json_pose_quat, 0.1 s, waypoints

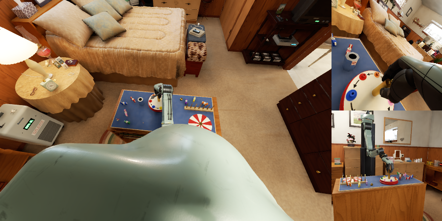R 598 297 896, 4 4 -100, 73 68 6, 18, tips 20 35 148, 31 72 149, 8 72 149, -14 52 67. Base. Head 21 62. Camera 68 24 1696, 45 17 -88, 37 -93 0
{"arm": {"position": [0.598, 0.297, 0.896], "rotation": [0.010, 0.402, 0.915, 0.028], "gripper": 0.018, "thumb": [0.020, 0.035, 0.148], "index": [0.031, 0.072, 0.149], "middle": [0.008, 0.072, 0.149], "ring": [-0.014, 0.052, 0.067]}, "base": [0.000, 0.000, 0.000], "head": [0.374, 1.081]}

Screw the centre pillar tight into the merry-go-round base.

{"arm": {"position": [0.599, 0.298, 0.896], "rotation": [0.016, 0.557, 0.830, 0.027], "gripper": 0.003, "thumb": [0.021, 0.052, 0.143], "index": [0.029, 0.066, 0.147], "middle": [0.007, 0.064, 0.146]}, "base": [0.001, 0.000, 0.001], "head": [0.357, 1.081]}
